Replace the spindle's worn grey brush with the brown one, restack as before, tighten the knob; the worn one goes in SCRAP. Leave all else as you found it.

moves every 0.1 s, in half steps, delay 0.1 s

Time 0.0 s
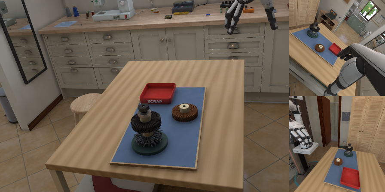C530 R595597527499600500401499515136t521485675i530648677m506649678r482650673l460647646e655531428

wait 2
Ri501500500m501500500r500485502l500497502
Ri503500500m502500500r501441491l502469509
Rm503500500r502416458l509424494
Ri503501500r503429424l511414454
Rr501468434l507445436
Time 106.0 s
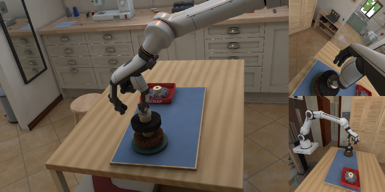C530 R471629458501600500403501525051t523529677i534601678m509601678r486557594l469556585e604549437

R493498551t497506499
R516498551t495502500
R536500541t494498500
R547500524t494493501
R552502500t496489502
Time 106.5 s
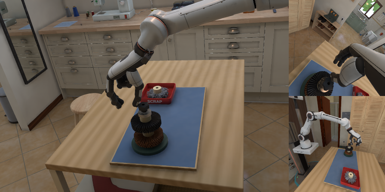C530 R472629469500600500403500525037t521543675i534601678m508601678r486557594l469556585e606548441

R546502479t499486502
R534502460t502486502
R514502451t506490501
R490500452t508495501
R473498462t508500501
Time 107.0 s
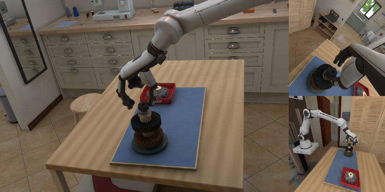C530 R480629461499600500403500525055t517525677i534601678m509601678r486557594l469556585e611544437

R460498478t506504500
R456500500t504507500
R463500522t501507499
R475498537t499507499
R494496549t497507499
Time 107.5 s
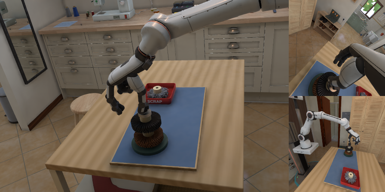C530 R469629460501600500403501525052t527528677i534601678m509601678r486557594l469556585e602550438

R514498550t494504500
R536500541t492499500
R549502525t491494501
R554502502t493489502
R549502479t497486502
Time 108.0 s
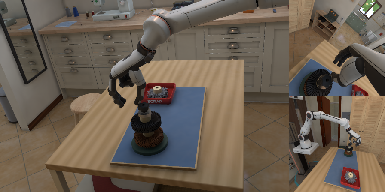C530 R474629469500600500403500525038t519542675i534601678m508601678r486557594l469556585e608546440

R534502460t501487502
R514502451t505490501
R491500450t507495501
R474498461t508500500
R460498478t507504500
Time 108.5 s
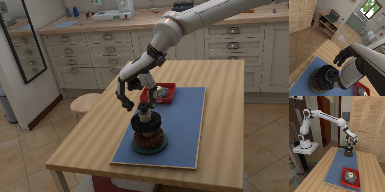C530 R478629459500600500403500525057t518523677i534601678m508601678r486557594l469556585e610544436

R458500499t505508499
R463498522t503510499
R475498537t500510499
R493498548t497509499
R514498550t494505500
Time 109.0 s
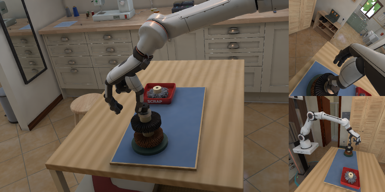C530 R468630462500600500403501525047t528533676i534601678m508601678r486557594l469556585e602550439

R536500541t492500500
R549500525t492495501
R554502502t494490501
R549504479t497487502
R534502460t501486502
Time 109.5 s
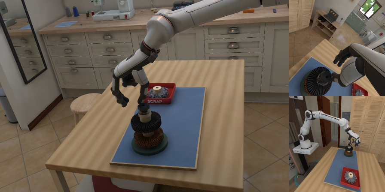C530 R477629469499600500403499525039t516540675i534601678m508601678r486557594l469556585e610545439

R516502449t505488502
R491500450t508494501
R473500460t509500501
R460498478t507504500
R458498499t505507500
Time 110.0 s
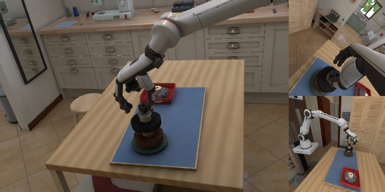C530 R476630458500600500403500525057t521522678i534601678m508601678r486557594l469556585e608546436

R463498522t501509499
R476500539t500507499
R494498549t497507499
R514498550t494504499
R536500538t492499500
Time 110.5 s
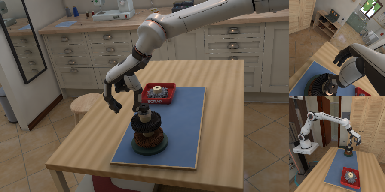C530 R468630465500600500403500525042t528537676i534601678m508601678r486557594l469556585e602550440

R549502523t492494501
R555502500t494489502
R549502479t497486502
R534502460t501486502
R520502454t505490502
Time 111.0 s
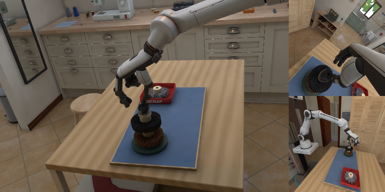C530 R479630467499600500403499525047t514533676i534601678m508601678r486557594l469556585e611544439

R515500466t507495501
R515498486t507500501
Rt504504500
Rt501506499
hold
